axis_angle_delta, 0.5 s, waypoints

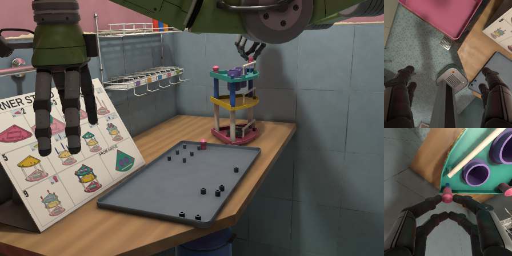R 602 -484 295, 26 -16 -95, 49 87 -2, 18, tips 19 -18 146, 18 16 146, -18 7 143, -18 -6 143. L 330 450 270, 0 0 -100, 71 -70 0, 126, tips 18 74 147, 18 -74 147, -18 -74 147, -18 74 147. Base. Camera -141 731 409, 63 -73 -27, -77 -64 -4

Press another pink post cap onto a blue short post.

right position: 0.0 0.1 -1.5; gripper: 0.3; thumb: 0.0 0.8 -0.3; index: 0.0 -1.2 -0.4; middle: 0.0 -0.3 -0.2; ring: 0.0 0.3 -0.2
left position: 0.0 0.0 0.0; rotation: -0.87 -0.50 0.01 0.1
base: 0.0 0.0 0.0
